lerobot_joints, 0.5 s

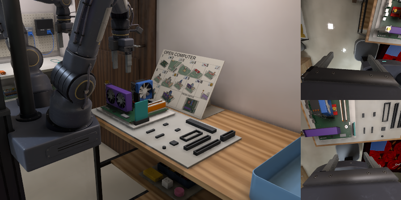R joints -6 12 29 114 -23 69 48, 330 -94 1041, -1 0 -100, -2 -100 0, 80. L joints -4 -8 -15 110 -23 75 -5, 315 348 1073, 0 0 -100, 0 -100 0, 110. Torso joints 511. Base. Camera -345 -1014 1315, 63 70 -34, 74 -67 0
{"right_j1.pos": -6.1, "right_j2.pos": 12.0, "right_j3.pos": 29.4, "right_j4.pos": 114.2, "right_j5.pos": -23.3, "right_j6.pos": 69.3, "right_j7.pos": 47.7, "right_grip.pos": 73, "left_j1.pos": -4.3, "left_j2.pos": -8.0, "left_j3.pos": -14.9, "left_j4.pos": 109.6, "left_j5.pos": -22.5, "left_j6.pos": 75.5, "left_j7.pos": -5.2, "left_grip.pos": 100, "t1.pos": 511.1, "forward.pos": 0.0, "left.pos": 0.0, "turn_left.pos": 0.0}

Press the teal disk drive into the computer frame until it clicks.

{"done": true}
